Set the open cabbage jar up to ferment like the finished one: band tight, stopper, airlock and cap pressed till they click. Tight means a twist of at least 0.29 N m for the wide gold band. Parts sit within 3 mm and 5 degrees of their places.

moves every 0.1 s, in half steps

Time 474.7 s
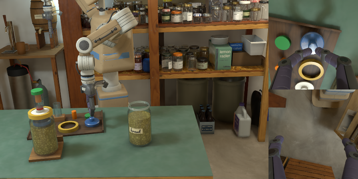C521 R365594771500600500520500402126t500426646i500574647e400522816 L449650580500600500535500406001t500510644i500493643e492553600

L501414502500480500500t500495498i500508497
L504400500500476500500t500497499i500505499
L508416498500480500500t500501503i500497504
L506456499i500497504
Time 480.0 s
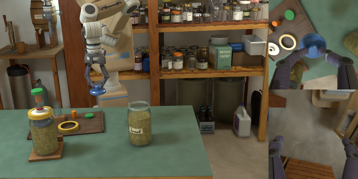C521 R365594771500600500520500402126t500426646i500574647e400522816 L461615571499600500594501467018t500518646i500483647e495534614

L587480439499482498500
L591484438499480498500
L589486439499480498500
L589488439499480498500
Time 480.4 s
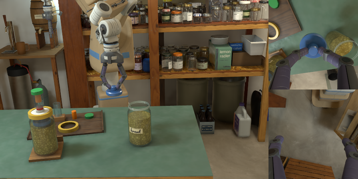C521 R365594771500600500520500402126t500426646i500574647e400522816 L480612556499600501598501481018t500518646i500483647e491535612

L586490441497482499500
L583492443497482499500
L572496450499480498500
L555502463498482497500
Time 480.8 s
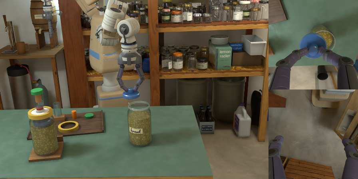C521 R365594771500600500520500402126t500426646i500574647e400522816 L497611543499600500600501496019t500518646i500483647e482545602

L538506477498484497500
L522506489497486499500
L510502497
hold
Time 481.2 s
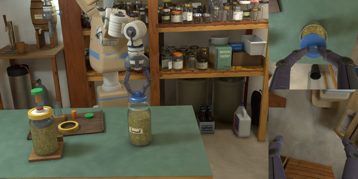C521 R365594771500600500520500402126t500426646i500574647e400522816 L502613540500600499600501505019t500518646i500483647e481551598

L500498504
hold
L502496503
L502498503
